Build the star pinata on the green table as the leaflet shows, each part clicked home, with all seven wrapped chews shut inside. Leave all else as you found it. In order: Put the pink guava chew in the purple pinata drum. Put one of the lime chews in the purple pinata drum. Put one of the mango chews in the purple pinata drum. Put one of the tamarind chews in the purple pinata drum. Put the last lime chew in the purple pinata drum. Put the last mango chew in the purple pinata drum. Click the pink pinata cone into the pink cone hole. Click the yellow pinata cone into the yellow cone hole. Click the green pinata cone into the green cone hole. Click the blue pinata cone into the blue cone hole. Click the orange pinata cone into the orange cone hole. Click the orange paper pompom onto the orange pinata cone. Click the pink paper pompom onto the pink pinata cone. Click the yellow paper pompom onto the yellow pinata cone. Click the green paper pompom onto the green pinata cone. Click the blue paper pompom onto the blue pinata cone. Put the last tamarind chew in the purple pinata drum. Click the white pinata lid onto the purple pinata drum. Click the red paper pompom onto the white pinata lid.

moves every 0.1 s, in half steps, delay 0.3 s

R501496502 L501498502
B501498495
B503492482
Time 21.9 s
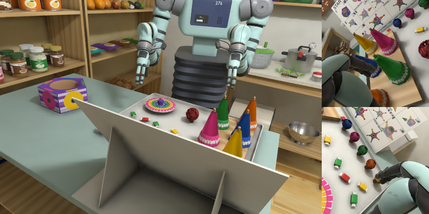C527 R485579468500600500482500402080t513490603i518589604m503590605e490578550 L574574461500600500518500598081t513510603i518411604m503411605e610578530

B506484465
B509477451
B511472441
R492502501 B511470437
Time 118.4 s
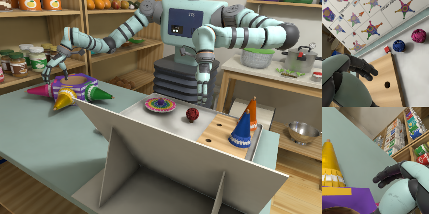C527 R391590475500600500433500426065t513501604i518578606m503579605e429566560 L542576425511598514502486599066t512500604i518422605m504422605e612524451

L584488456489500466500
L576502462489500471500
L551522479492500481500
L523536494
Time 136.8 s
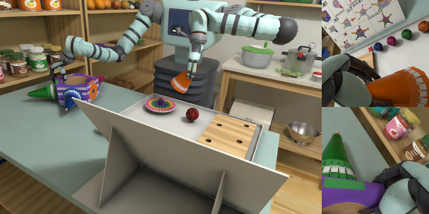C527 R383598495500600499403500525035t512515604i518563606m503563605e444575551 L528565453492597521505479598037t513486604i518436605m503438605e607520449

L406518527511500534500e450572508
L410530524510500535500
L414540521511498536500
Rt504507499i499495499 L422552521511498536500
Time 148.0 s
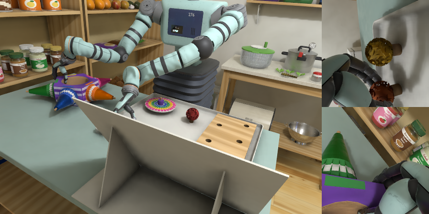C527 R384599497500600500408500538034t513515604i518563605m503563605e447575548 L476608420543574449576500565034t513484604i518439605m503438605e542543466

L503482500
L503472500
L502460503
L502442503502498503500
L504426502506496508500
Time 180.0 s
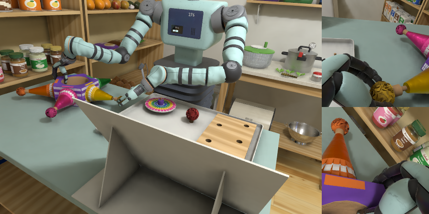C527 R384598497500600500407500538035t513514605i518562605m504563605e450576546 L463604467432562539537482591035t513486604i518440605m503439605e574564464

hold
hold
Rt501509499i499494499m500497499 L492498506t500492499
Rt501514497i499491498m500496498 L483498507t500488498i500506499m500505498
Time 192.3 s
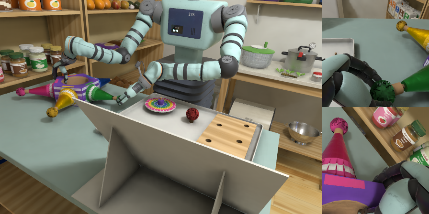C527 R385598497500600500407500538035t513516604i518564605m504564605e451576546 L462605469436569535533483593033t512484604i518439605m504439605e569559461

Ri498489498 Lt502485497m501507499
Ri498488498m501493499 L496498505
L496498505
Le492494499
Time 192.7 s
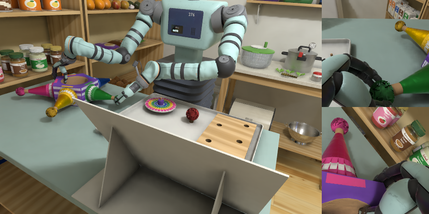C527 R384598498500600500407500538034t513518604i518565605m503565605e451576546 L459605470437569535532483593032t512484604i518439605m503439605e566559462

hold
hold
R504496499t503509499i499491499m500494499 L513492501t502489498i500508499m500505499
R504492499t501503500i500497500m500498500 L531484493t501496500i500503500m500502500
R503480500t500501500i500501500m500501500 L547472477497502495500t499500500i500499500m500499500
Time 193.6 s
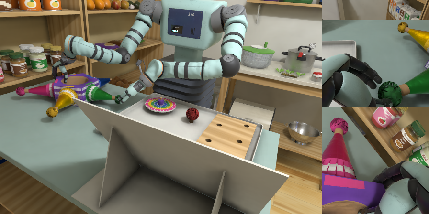C527 R384597497500600500407500538036t512516605i518565606m503565606e451576545 L464602467438570534532484593028t513481604i517441606m503440606e571556459

R496488481501470502500t500487501i500510500m500510500 L534486447479510471500
R497496478500466500500t500486501i500509500m500510500 L535486449479510471500
R498496477499464498500t500490500i500505500m500506500e475496520 L536486450481510469500
R500496476500462500500e473496521 L538488449479510471500
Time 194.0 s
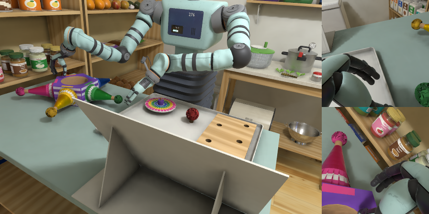C527 R385589496500600500405500530042t512514604i518570606m503569606e450574543 L475598456453584528536489593052t512493605i518428606m503429606e575544452

R503498476500462500500e477496519 L536488450480510472500t501500500
R506498477497464500500 L535488449481508472500
R508496477497464500500 L535488449479508471500
R510496476499462498500 L538488449479510471500e492464496
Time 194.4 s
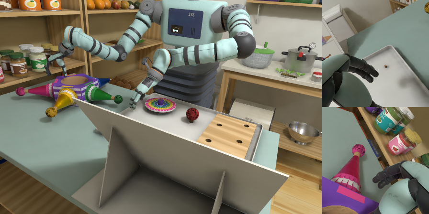C527 R384588490500600501400500503065t512501605i518578606m503578606e445573547 L483596444475595517541495591060t512497604i518424606m503425606e576534449

R510496476500462500500 L536490450479510471500e493470497
R510496479498464501500 L536490450479508471500
R512498479499464498500 L536490450479508471500
R513498481499462498500 L536488450479510471500
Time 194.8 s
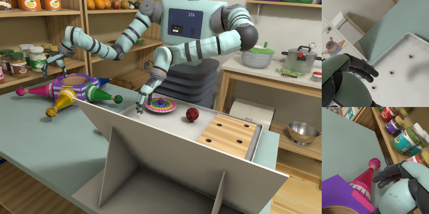C527 R385589484500600500403500475065t512500605i518578606m503578606e442573551 L491594432497600503547499588060t513497604i518424606m503425606e575526448

R516498484497462500500 L537490452481510472500
R517500486499464498500 L536492450480508472500
R517498486500468500500 L536492450479508471500
R515498487500472500500 L536490450479510471500
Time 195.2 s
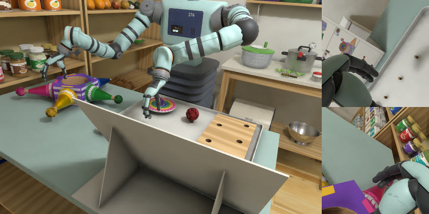C527 R387589479500600500414500448065t512500605i518578606m503578606e439572553 L500593420519597487553501585060t513497604i518424606m503425606e574522448

R513498491499476498500 L537492452481510472500
R510498493499480498500 L536496453480508472500e490496502
R509498496498486501500 L533504457480508475500
R504496499498492501500 L527518469487506485500
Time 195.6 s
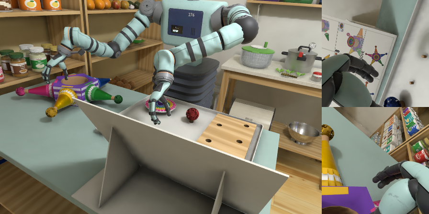C527 R390589476500600500430500429065t512500605i518578606m503578606e437571555 L508591408538588471559501580060t513497604i518424606m503425606e573521448

R503496500 L519530482494502492500
L510522493
hold
hold
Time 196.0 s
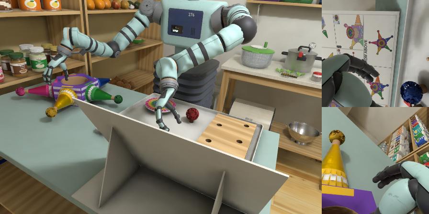C527 R392590474500600500438499421065t512500605i518578606m503578606e436570556 L515593398550576458564501577060t513497604i518424606m503425606e572522448

hold
R500510503500502500500t500502500i500499500m500498500 L506508501t500497500i500501500m500503500
R497522502t500505500i500497500m500496500 L508522497t500495500i500503500m500505500
R497526502502502499500 L509530496500502500500t500495500
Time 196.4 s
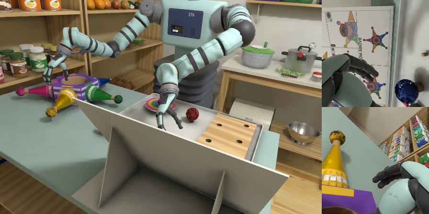C527 R392589474500600500438500421065t512500605i518578606m503578606e436570556 L516596397551575457564500577060t513497604i518424606m503425606e572524448

R500528503t500505500i500497500m500495500 L511532495t500495500i500503500m500505500
R501522502t500504500i500497500m500495500 L509528496t500495500i500503500m500505500
R501516502t500504500i500497500m500495500 L507524500t500496500i500503500m500505500
R502506503t500504500i500497500m500495500 L504518502t500496500i500504500m500506500
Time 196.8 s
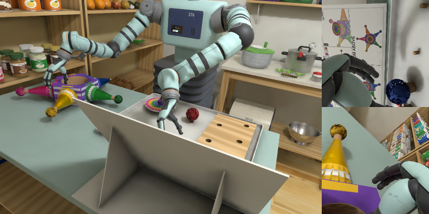C527 R391595474500600500437501422058t512504605i518576606m503575606e436571556 L517601396551575457565500576052t513492604i518427606m503429606e572527449

R502500503t500504500i500497500m500495500 L502514503t499496500i500504500m500506500
Rt500504500i500497500m500494500 L501506502t499496500i500504500m500506500
Rt500504500i500496500m500494500 Lt499500500i500505500m500501500
Rt500504500m500497500 Lt500501500i500505500
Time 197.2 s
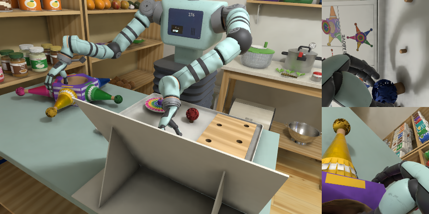C527 R391598474500600501437501422048t512509605i518572606m504568606e437572557 L518607395551575457565500576041t513487604i517431606m503436606e571531449

Rt500504500i500496500m500500499 Li500506500m500500499
Rt500504500i500495500m500500499 Li500506500
Rt500499500i500494500 Li500506500
Ri500494500 Lt501496500i500502500m500502500
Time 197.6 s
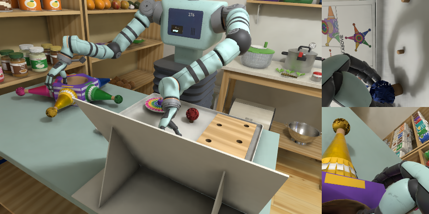C527 R391598474500600500437501422040t512514605i518568606m503564606e437572557 L518608395551575457565500576038t512488605i517437606m503437606e571532450

Rt500503500i500498500 Lt501491499i500504499m500503500
Rt501507499i500496499m500498500
Rt501505499i500498499 Lt501491499i500506498m500503499
R501496502t501505499i499497499m500498500
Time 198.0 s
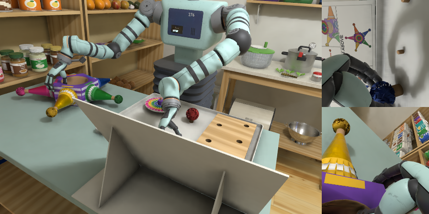C527 R391598474500600500437501422038t512513605i518563606m503565605e437572557 L518608395551575457565500576036t512488605i517440606m503438605e571532450

R498496504498508501500i499496499 L503490500i500506499
R493496507500516500500 L503482500
R489496515500526500500t500506500 L502472503e499480496
R487494519500534500500m500498499 L502460503
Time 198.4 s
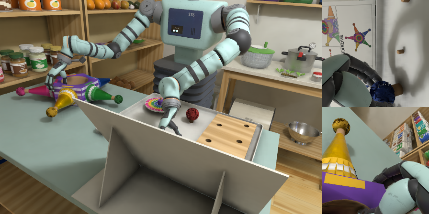C527 R391598475500600500437500423036t513515604i518563605m503564605e437572557 L518607395551575457565500576035t513487604i518440605m503439605e571532450

R485494520500538500500t502507499i500496499 L501442504502498503500
R486496522501538502500t503508499i500495499 L499428508507496510500
R489496522501538502500t504508499 L494420516514494520500
R492496523500538500500 L490420524518492526500
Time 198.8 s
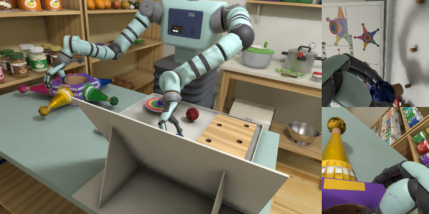C527 R388598478501600500422501438036t510515605i518563605m503564605e438573556 L518601396550575457565500576035t513487604i518440606m503439605e572528448

R493496525500538500500m500497500 L482436534521490529500e522460497
R493496525501538502500e509500489 L476458546521490529500e512472499
R494496526501538502500 L469476556522490528500
R497496527501538502500 L463486562523490530500
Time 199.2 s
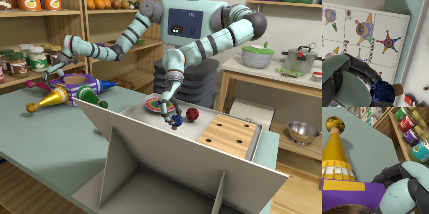C527 R385598482501600500407501463035t511515604i518563605m503564605e441574554 L516585400539586468561502579035t513487604i518440606m503439605e579517447

R498496526500538500500 L463494565522490531500
R501496526500536500500 L464496567521490529500
R504496527501536502500 L464496567521490529500
R504496527501538502500 L464496567522490531500
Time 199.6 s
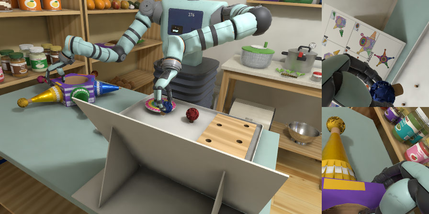C527 R383598488501600500400500491035t511515604i519563605m503563605e444575552 L507581413520597485554502584035t513487604i518440606m503439605e582513447

R504498527502538499500t504508499m500498499 L464498567522490531500
R506498525502538499500 L464498567522490531500
R508496521501530502500 L462498568522492531500e496518501
R508498514501522502500 L462498568521492529500
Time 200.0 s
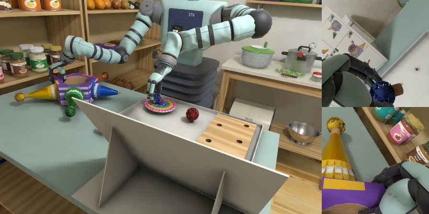C527 R383598494500600499402500519035t511515604i519563605m503563605e448576548 L498581428498600502547500588035t513487604i518440606m503439605e583515446

R506498508 L462500568521492529500
L464500567522490531500
L465504566522490531500
L466512563522492531500
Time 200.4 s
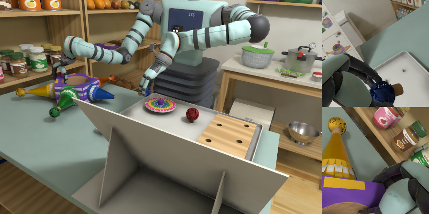C527 R384599497500600499407500538035t512515604i519563605m503563605e452576545 L489581443475595516542495591035t513487604i518440606m503439605e582519447

R501496502500502500500 L472530554521492529500
L477548543521490529500
L480568534519490531500e507592527
L480582527516492526500t499492499
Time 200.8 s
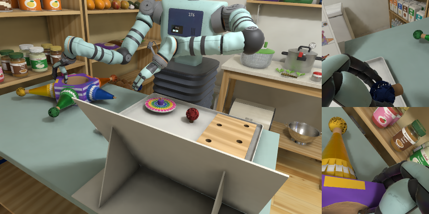C527 R384599498500600500407500538035t512515604i519563605m503563605e452576544 L480583457453583529537489592035t513487604i518440606m503439605e581530448

L469572522510496518500
L462552519504498509500
L463532516
L472514512
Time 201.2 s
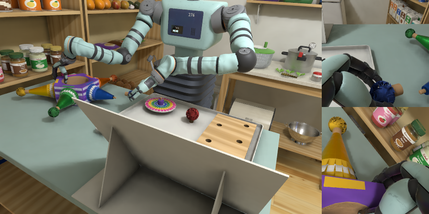C527 R384599498500600500408500538035t512515604i519563605m503563605e452576544 L475596464437569535534484593035t512487604i518440606m503439605e581549453

L486504508
hold
Lt502492499
hold
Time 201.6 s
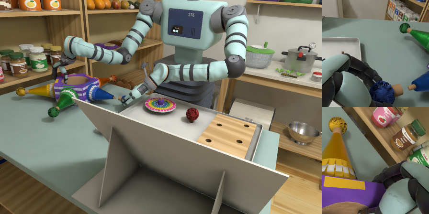C527 R384599498500600500408500538035t512515604i519563605m503563605e452576544 L466604468434566536534483593035t511487604i518440606m503439605e575557459

L501496502
L496496505499498498500
L493496507499496498500
L493496507499496498500
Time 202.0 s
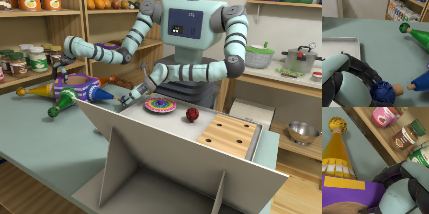C527 R384599498500600500408500538035t512515604i519563605m503563605e452576544 L466604468434566536534483593035t512487604i518440606m503439605e574558459

L493498507499496498500
L495498506
L495498503
L497496502e489492498
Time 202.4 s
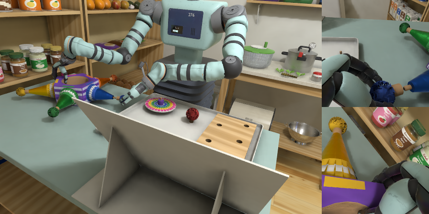C527 R384599498500600500408500538035t512515604i519563605m503563605e452576544 L465604469434567534531483594035t512487604i518440606m503439605e572559460

L497496502
L497498502
L495496503
L495496503
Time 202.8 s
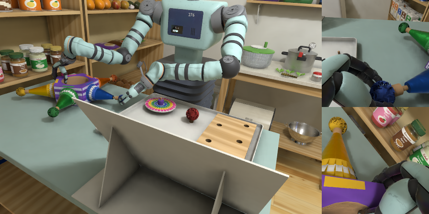C527 R384599498500600500408500538035t512515604i519563605m503563605e452576544 L463604469434567533530483594035t512487604i518440606m503439605e570558461

hold
L500496503
hold
hold
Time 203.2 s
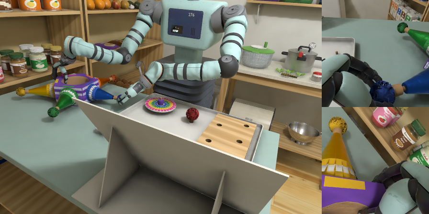C527 R384599498500600500408500538035t512515604i519563605m503563605e452576544 L462604470434567533530483594035t512487604i518440606m503439605e569558461

hold
Rt504512498i498492499m501496499 L495498503t500487498i499508498m501504499
Rt504515497i498490499m501495499 L487498506t501484497i499510497m501505499
L486496508
L489496505t501484497i500510498m500506499
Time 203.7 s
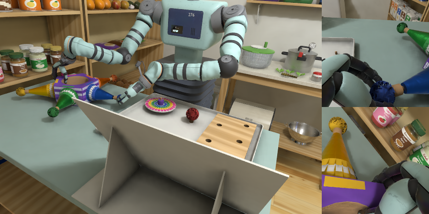C527 R384599498500600500408500538035t512515604i519563605m503563605e452576544 L461604470434567533530483594035t512487604i518440606m503439605e569558461

Ri499488497m500494498 L493496505500500500500
hold
hold
Lt504485497
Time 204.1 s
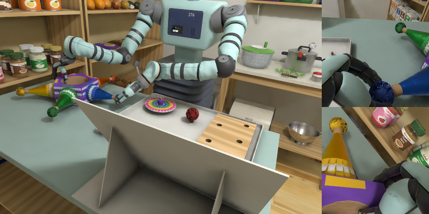C527 R384598498500600500408500538034t512517604i518564606m504564605e452576544 L459605471434567533530483594034t511486604i517440605m504439605e566559462

Rt504512498i499490499 L501496504t503488498i500508498m500505498
Rt504510498i499491499m501495499 L514492500t501496500i500503500m500502500
Rt504509499i499492499 L530484491500500500500t500501500i500499500m500499500
Rt504509499i499493499 L550474477500496497500t499501500i500499500m500498500e542480476
Rt503509499i499494499m500497499 L561468462499492496500t499503500i500497500m500497500e551472472
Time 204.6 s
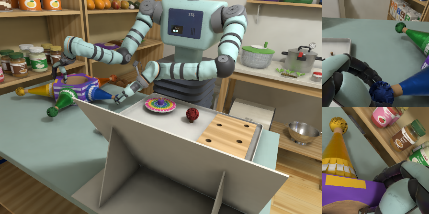C527 R384599498500600500408500538034t512517604i518564605m503564605e452576544 L459604471434567533530483594034t511486604i518440605m503439605e566559462

Rt503509499 L563476444500484493500t500507500i500491500m500492500e549474476
Rt503508499i499495499 L562488428499478488500t501508500i500489500m500491500e542476480
L561494420498474487500t502505500e537478484
L561496420496474488500e534478486
